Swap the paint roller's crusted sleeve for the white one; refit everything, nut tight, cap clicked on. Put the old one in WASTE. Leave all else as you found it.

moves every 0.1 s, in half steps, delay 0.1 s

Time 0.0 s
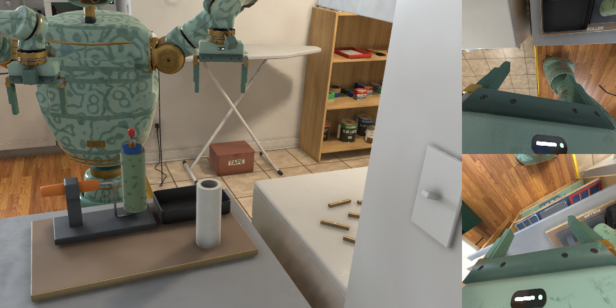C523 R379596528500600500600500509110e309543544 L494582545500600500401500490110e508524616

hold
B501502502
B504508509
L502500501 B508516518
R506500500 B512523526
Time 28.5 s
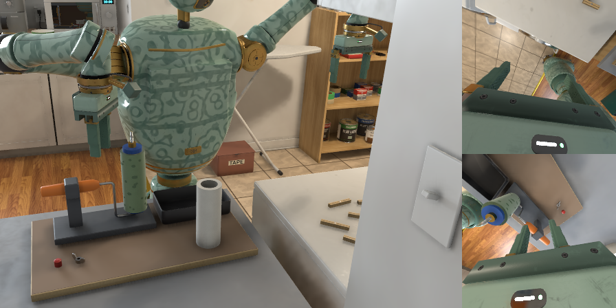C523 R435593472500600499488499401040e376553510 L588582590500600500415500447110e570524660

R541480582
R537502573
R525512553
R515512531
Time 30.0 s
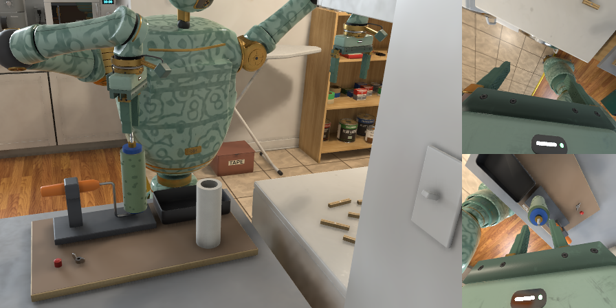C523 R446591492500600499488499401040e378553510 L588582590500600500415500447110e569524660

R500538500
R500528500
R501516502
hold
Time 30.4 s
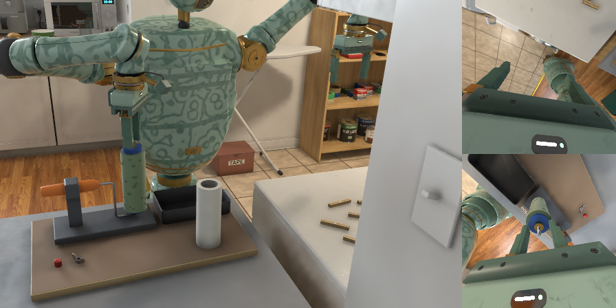C523 R446599492499600499488499401040e377557509 L588582590500600500415500447110e569524660

hold
R498498501502500499460
hold
hold
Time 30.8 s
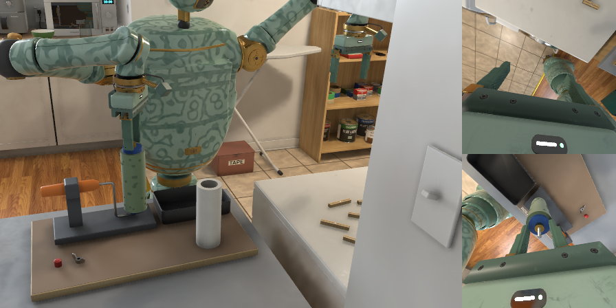C523 R446600492500600500488500401032e377557509 L588582590500600500415500447110e569524660

hold
hold
hold
R500478500
R500458500
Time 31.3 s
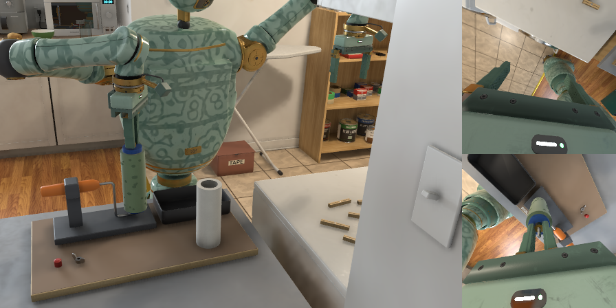C523 R446600492500600500488500401016e377557509 L588582590500600500415500447110e569524660

R501450502
R501450502498500501500
R500450500
R497456497
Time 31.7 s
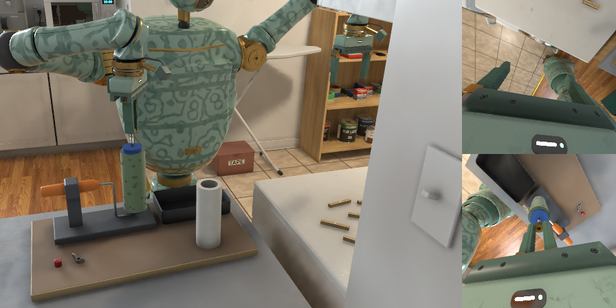C523 R446590492500600500488500401016e379552510 L588582590500600500415500447110e569524660

R493474483
R490498463
R485528444
R480554433
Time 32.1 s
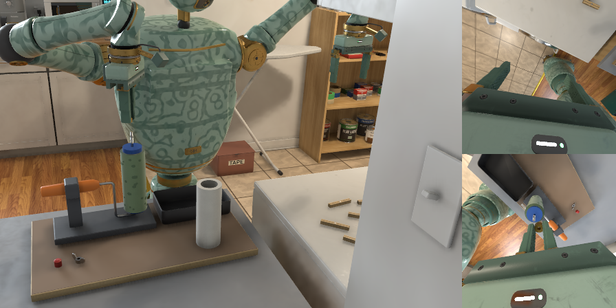C523 R444584488500600500488500401016e380549510 L588582590500600500415500447110e569524660

R480574435
R482588443
R486596450
R488598456499502498500
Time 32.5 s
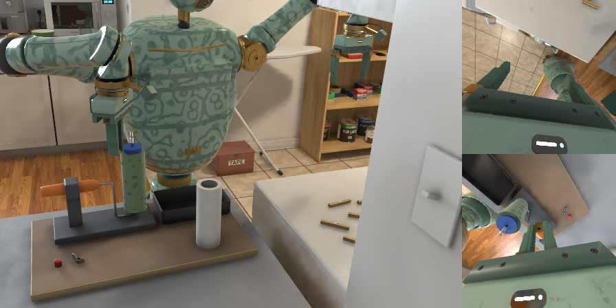C523 R440600474499600500488500401016e379557508 L588582590500600500415500447110e570524660

R488600458
R486600458
R488600458
R489598459
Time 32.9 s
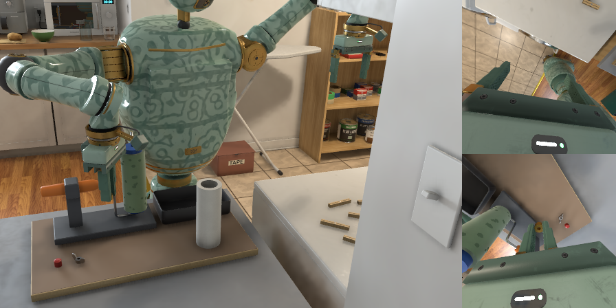C523 R437622464500600501487500401016e380566506 L588582590500600500415500447110e570524660

R490596463e518536491
R492592469e522534490
R495574483
R499550496
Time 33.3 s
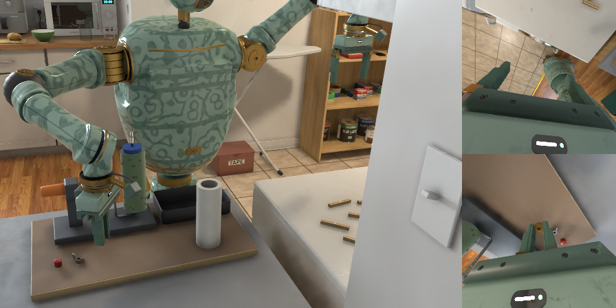C523 R435644455500600500487500401016e384575504 L588582590500600500415500447110e569524660

R502524501
R501506502
hold
hold
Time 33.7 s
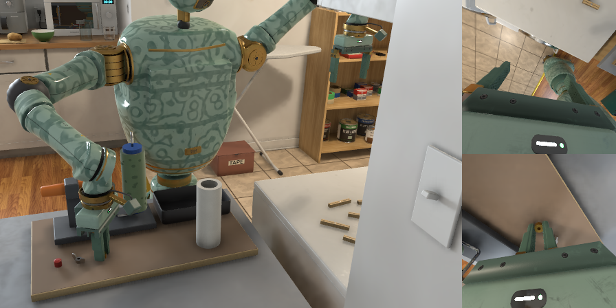C523 R435650455500600499487499401016e385578504 L588582590500600500415500447110e569524660

R501502502502500499522
hold
hold
hold
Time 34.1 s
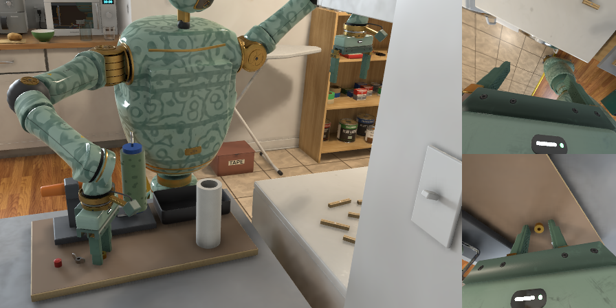C523 R435650455500600500487500401038e385578504 L588582590500600500415500447110e569524660

R501490502
R501472502
R502446506
R505422517
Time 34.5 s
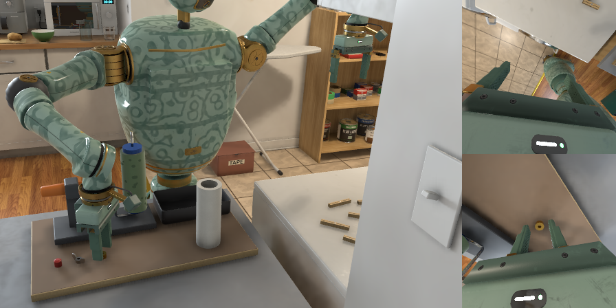C523 R435646455500600500487500401038e385577504 L588582590500600500415500447110e569524660

R505408526
R506400529
R509398533
R509398533
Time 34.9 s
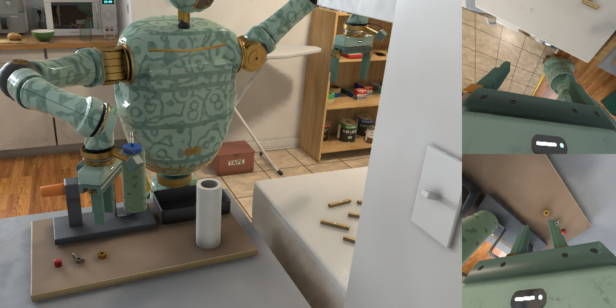C523 R437626460501600500487500401038e381568505 L588582590500600500415500447110e569524660

R507398533501500502528
R507396533
R509396533
R509398533500500500500
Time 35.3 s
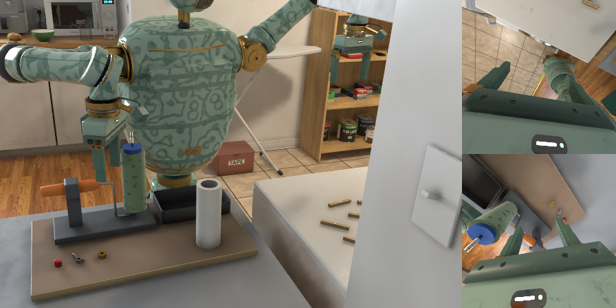C523 R438603468500600500487500401066e380559508 L588582590500600500415500447110e569524660

R511404541
R515414554
R518446568
R521494577
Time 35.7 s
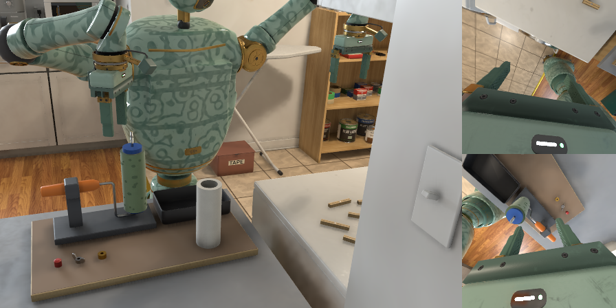C523 R442583478501600499487499401066e380549510 L588582590500600500415500447110e569524660

R520524571
R514532550
R507524527
R503510512
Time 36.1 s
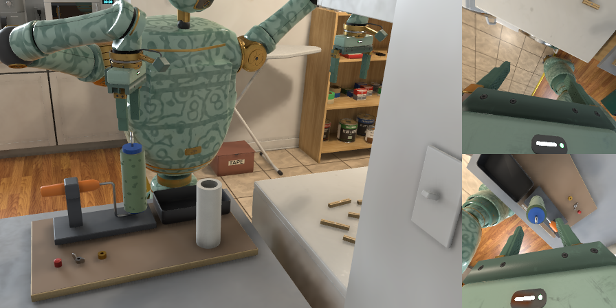C523 R445587491500600499488499401066e379551510 L588582590500600500415500447110e569524660

hold
hold
hold
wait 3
R498514501
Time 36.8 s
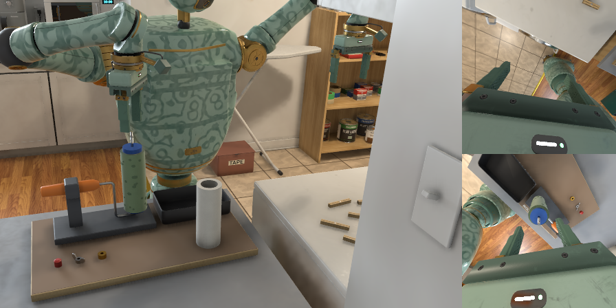C523 R446588492500600500487500401066e379551510 L588582590500600500415500447110e569524660

R498530501
R499546502
R501556502
R500548500
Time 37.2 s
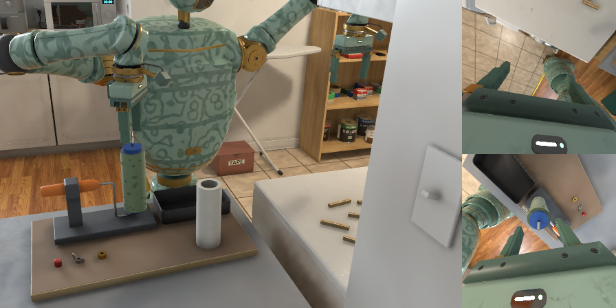C523 R446596492500600500487500401066e378555510 L588582590500600500415500447110e569524660

R498534501
R499518502
hold
hold
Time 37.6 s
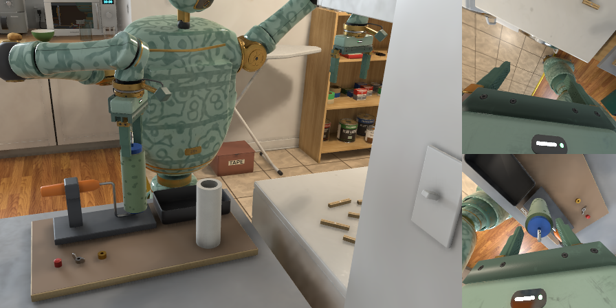C523 R446603492500600500487500401066e377559509 L588582590500600500415500447110e569524660

R500498500500500500467
hold
hold
hold
hold
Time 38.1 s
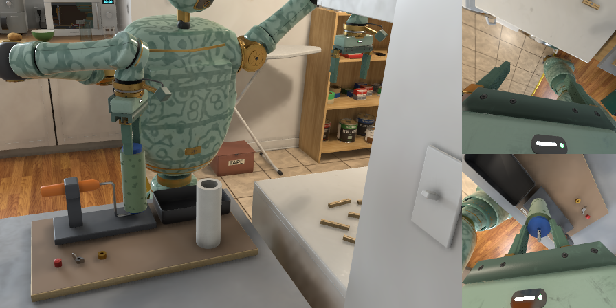C523 R446603492500600500487500401043e377559509 L588582590500600500415500447110e569524660

hold
R498476501
R498450501
R500428500
R500418500
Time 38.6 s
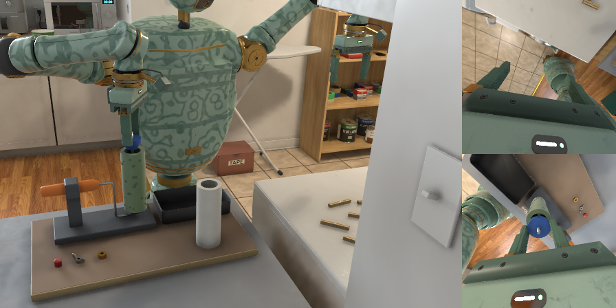C523 R445595492500600500487500401043e377556509 L588582590500600500415500447110e569524660

R501426502
R499442498
R501470481
R502500462
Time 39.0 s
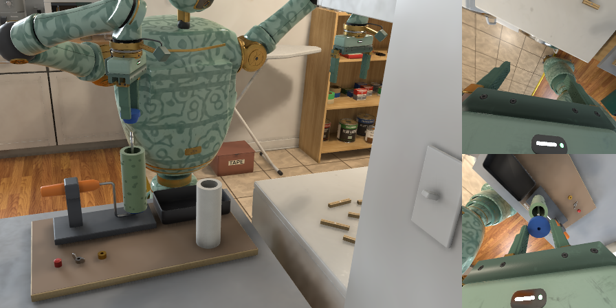C523 R446581491500600500488500401043e380548511 L588582590500600500415500447110e569524660

R505530441
R507550428
R507568426
R506580432
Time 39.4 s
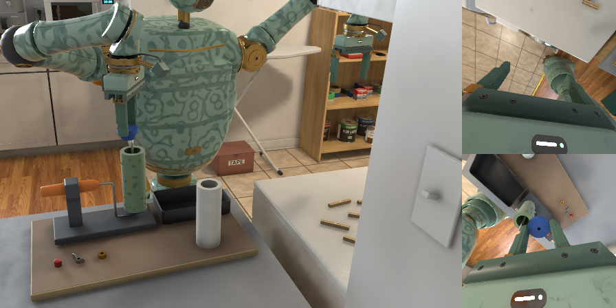C523 R447589477500600501487501401043e384550509 L588582590500600500415500447110e569524660

R504588439
R504592445
R504598455
R504604468
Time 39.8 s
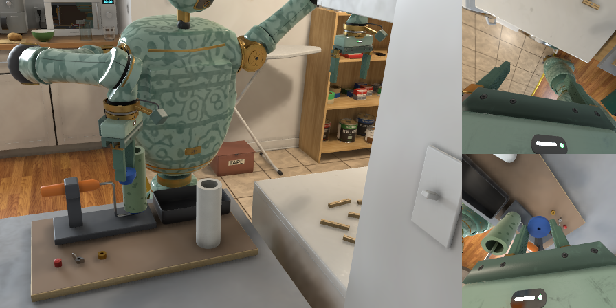C523 R448608464500600501487500401043e388558504 L588582590500600500415500447110e569524660

R502606483
R500608494499500498500
R500604500
R501596502
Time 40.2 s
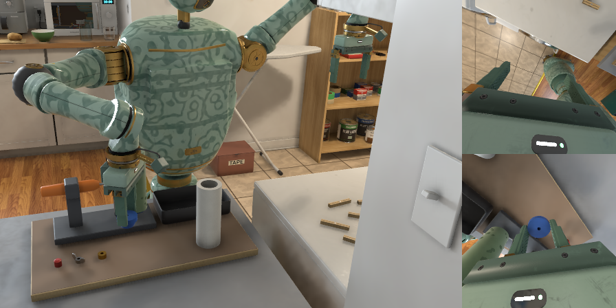C523 R448632460500600500487500401043e390570502 L588582590500600500415500447110e569524660

R501574502
R501550502
R500524500
R498506501
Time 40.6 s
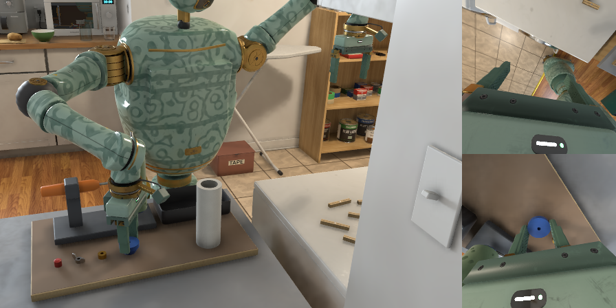C523 R448647460500600500487500401043e391578502 L588582590500600500415500447110e569524660

hold
hold
R498504501500500500521
hold
R500502500
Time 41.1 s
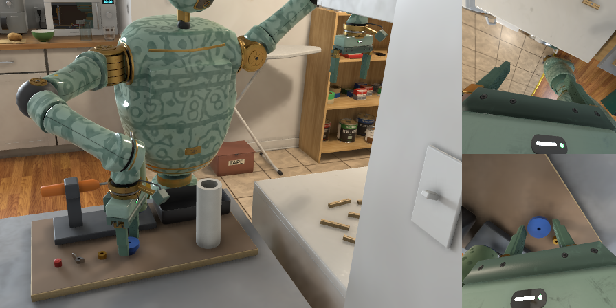C523 R448647460500600500487500401064e391578502 L588583590500600500415500447110e569524660

hold
R501488502
R499472502
R491450505498500494500
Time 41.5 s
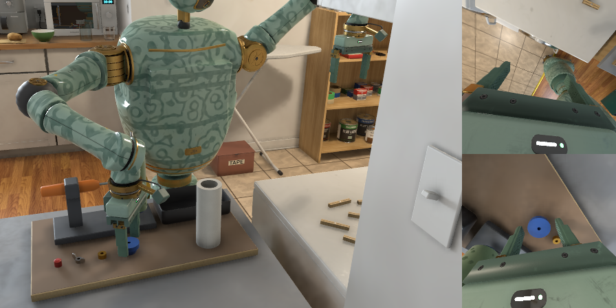C523 R448646460500600500487500401064e391578502 L588582590500600500415500447110e569524660

R478430512497500482500
R470418519498500471500
R464410520497500468500
R462408521497500466500
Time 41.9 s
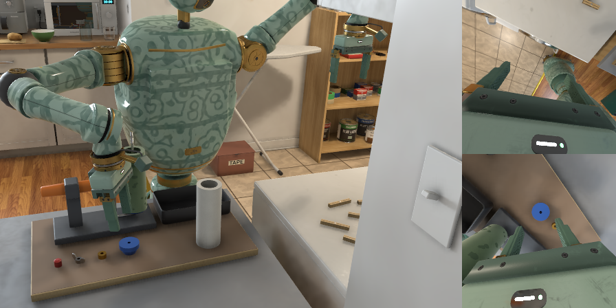C523 R443630463516599498487500401064e379574506 L588582590500600500415500447110e569524660

R463406523497500466500
R463408525497500466531
R466412526499498465500
R474424532499498465500
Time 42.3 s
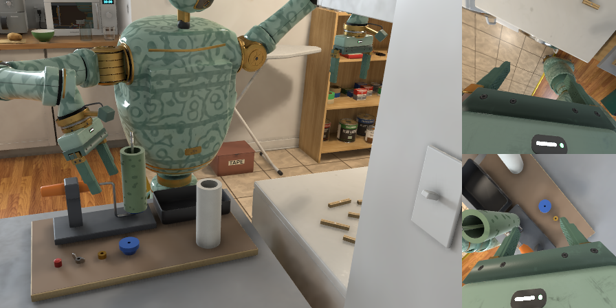C523 R435610468541591494487499401094e361572517 L588582590500600500415500447110e569524660

R483442538496500464500
R496464547496500464500
R508484554498500463500
R518506559499500465500
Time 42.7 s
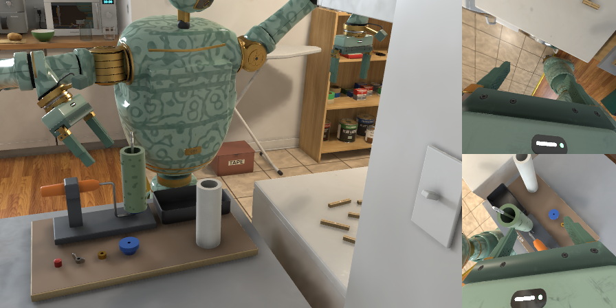C523 R433599478563577491487499401095e349573529 L588582590500600500415500447110e569524660

R526524565497500468500e462514558
R528528559498500471500e471516547
R522524544499500480500
R514516527499498488500
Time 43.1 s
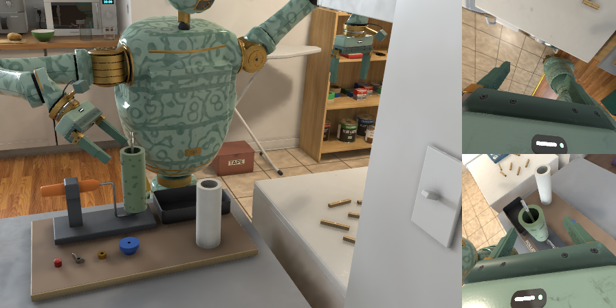C523 R438604490579561490487500401095e341576541 L588582590500600500415500447110e569525660

R506508513500498494500
hold
hold
hold
hold
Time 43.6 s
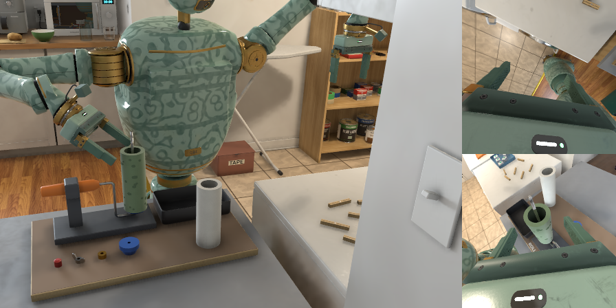C523 R440605493581557490488500401095e340577544 L588582590500600500415500447110e569525660

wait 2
R508504500
R520512499
R531522498
R534524497
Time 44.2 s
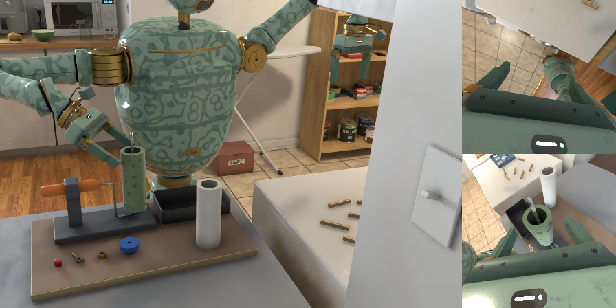C523 R443607492581557490488500401095e341576542 L588582590500600500415500447110e569525660

R531520498
R522516498
R511508501
R502502501
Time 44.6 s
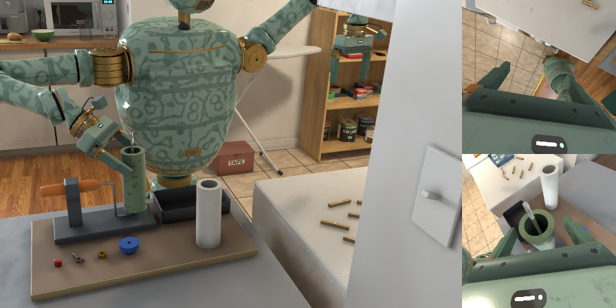C523 R449612491581557490488500401095e344576536 L588582590500600500415500447110e569525660

hold
R500498500500500500460
R500498500500500500460
R500500500500500500462
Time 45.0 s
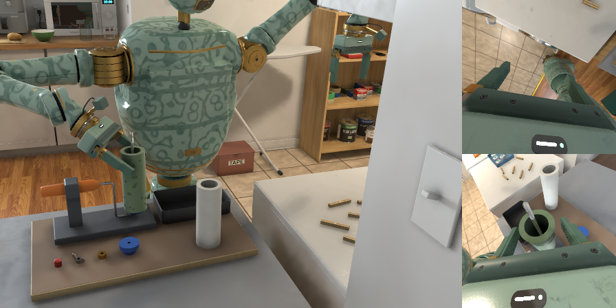C523 R449612491581557490488500401068e344576536 L588582590500600500415500447110e569525660

hold
hold
hold
R498482501
R498460501
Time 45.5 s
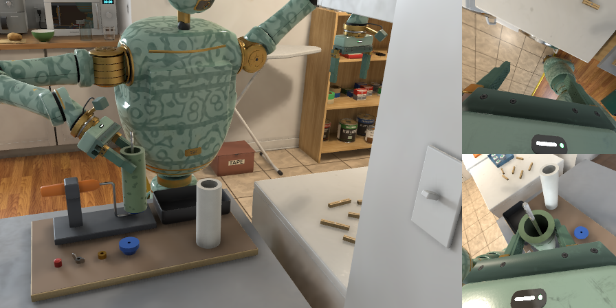C523 R449612491581557490488500401055e344576536 L588582590500600500415500447110e569525660

R500434500
R502412501498500501500
R502400501
R500396500
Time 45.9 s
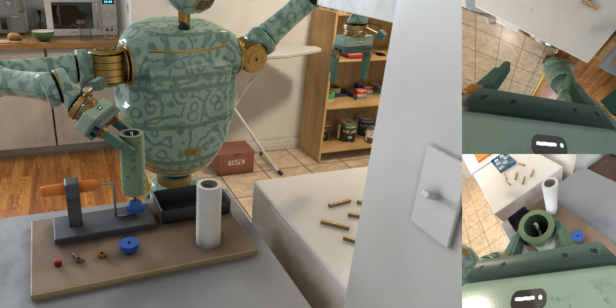C523 R449598491581558490488500401055e344575535 L588582590500600500415500447110e569525660

R500394500
R500394500e520478474
R502394499e525474470
R505400503500500500500e532470466
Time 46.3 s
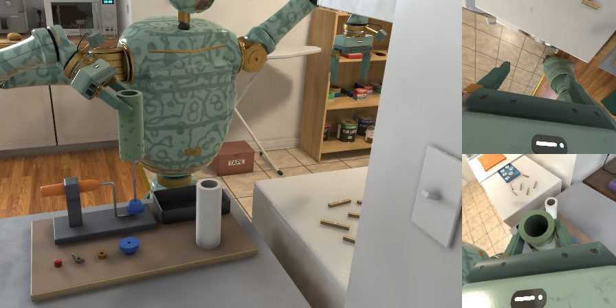C523 R449575491581558490488500401055e348572531 L588582590500600500415500447110e569524660

R524420512498498509500e545464459
R548444522497496518500e557452451
R569480533496494524500
R579512539496492530500
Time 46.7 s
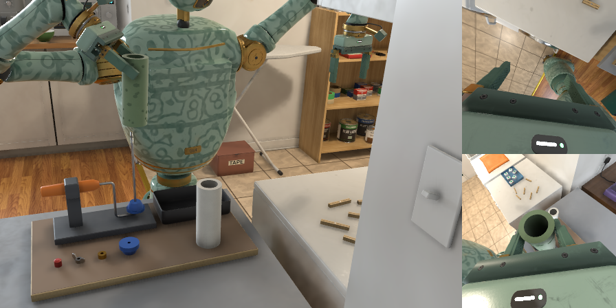C523 R454557494577563491489498401055e357563521 L588582590500600500415500447110e570524660

R563534533494490533500
R542546524494490533500
R528556519494490533500
R523562516495490535500
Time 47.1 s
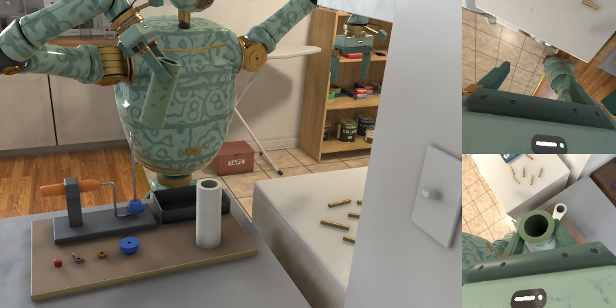C523 R468563500560580493497493400055e373554512 L588582590500600500415500447110e569524660

R518566514495492535500
R516568512495492535500
R516570514495490535500
R516568514494490533500
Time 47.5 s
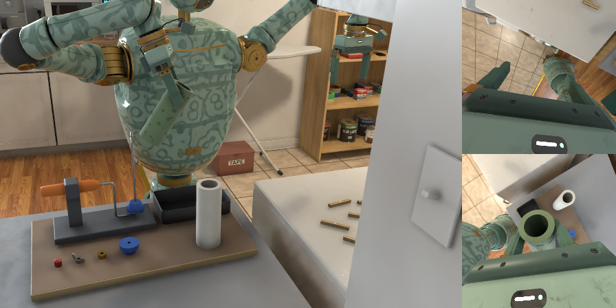C523 R473578503537593493506490401055e385551508 L588582590500600500415500447110e569524660

R516568512494492533500
R516566512494492533500
R516566512494490533500
R516566512495490535500e576488498
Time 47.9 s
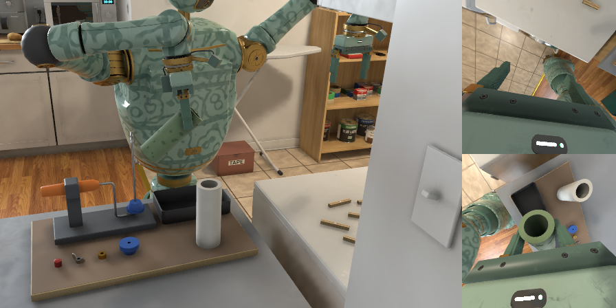C523 R477594506513599491516490402055e399548505 L588582590500600500415500447110e569524660

R516566512493492535500
R516564512492492533500
R516564512494490533500
R516564512494490533500
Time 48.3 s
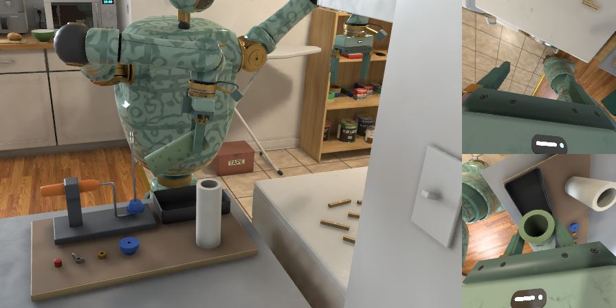C523 R480609508486598487525491404055e417547505 L588582590500600500415500447110e569524660

R516562512494492533500
R517560510494492533500
R517560510494490533500
R515554510495492528500
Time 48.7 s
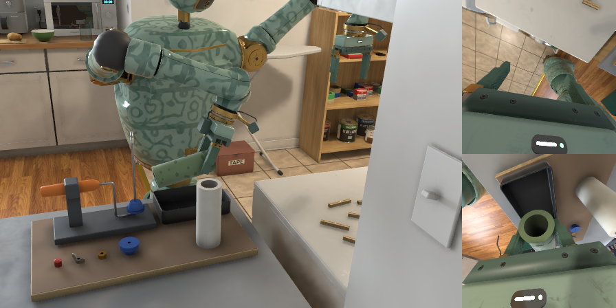C523 R484623511462591482534496406055e438551509 L588582590500600500415500447110e569524660

R511540509496494522500
R506526507498496515500
R503514503
hold
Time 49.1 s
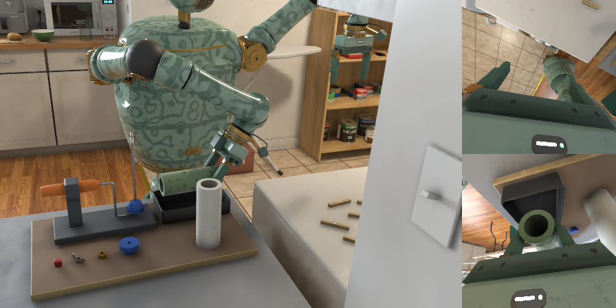C523 R487633512447582478539500408055e452556514 L588582590500600500415500447110e569524660

R500498500
hold
R500498500498500501500
hold
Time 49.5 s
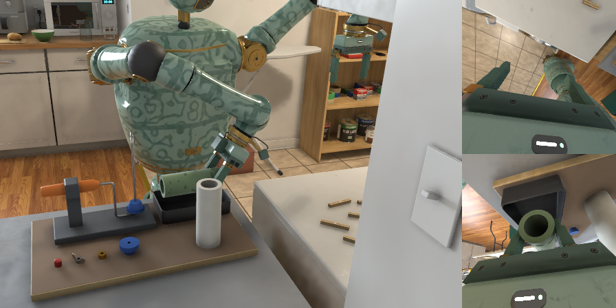C523 R487634512447582478539500408055e453557514 L588582590500600500415500447110e569524660

hold
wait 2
R499498502
hold
R498498501
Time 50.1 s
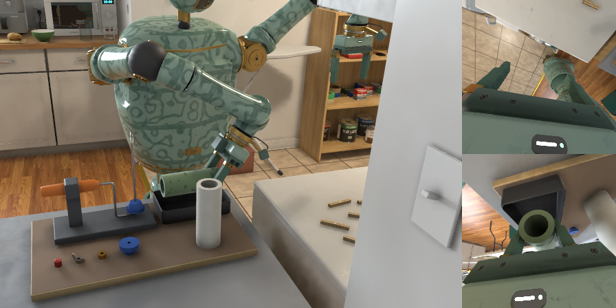C523 R487634512447582478539500408055e453557515 L588582590500600500415500447110e569524660

R498498501
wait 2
R498510499
R496526499
R496538499
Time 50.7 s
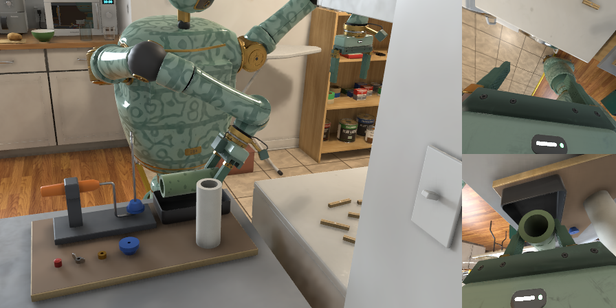C523 R487634512447582478539500408055e453557514 L588582590500600500415500447110e569524660

R498546501
R498540501
R500530500
R501514502
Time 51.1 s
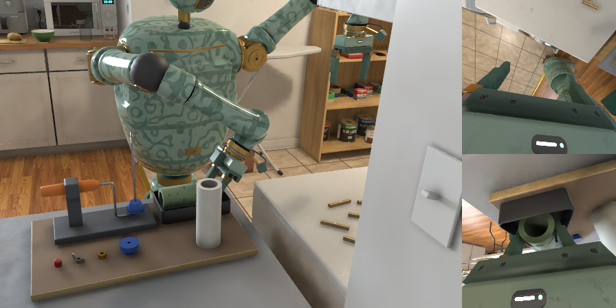C523 R486644512447582478539500408055e454564514 L588582590500600500415500447110e569524660

hold
hold
R498500501
R498500501500500500510
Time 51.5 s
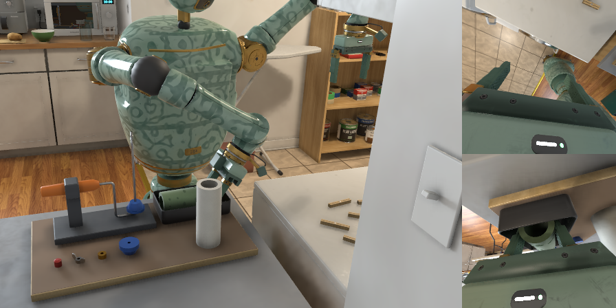C523 R487646512447582478539500408055e454565514 L588582590500600500415500447110e569524660

R498500501500500500508
hold
hold
R500496500
